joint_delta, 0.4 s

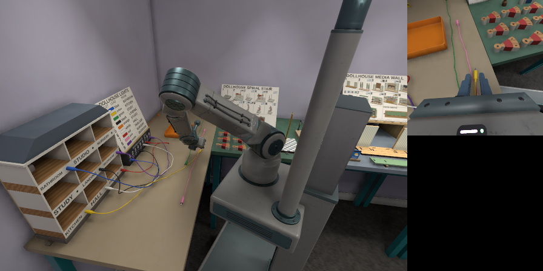R joints -55 53 -54 137 -23 9 115, 423 -107 856, 13 -68 -72, -98 -19 0, 19. Torso joints 516. Base. Camera -57 652 1426, 45 -75 -49, -86 -52 2

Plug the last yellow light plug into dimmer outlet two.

R540557520490512445504500 B500500500
